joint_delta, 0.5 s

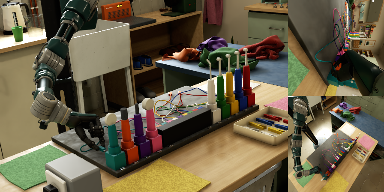R joints -38 40 80 49 100 -81 -149, 77 -746 63, 45 -53 -72, 76 65 0, 1, tips 16 36 124, 16 59 125, 6 45 63, -10 43 56, -22 42 51. Torso joints 782. Base. Camera 155 -2103 710, 6 94 -34, 99 -9 -8

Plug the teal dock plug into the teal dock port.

R505504502488504495477499t500508498i501491497m500500500r500500499l500500500 B500500500
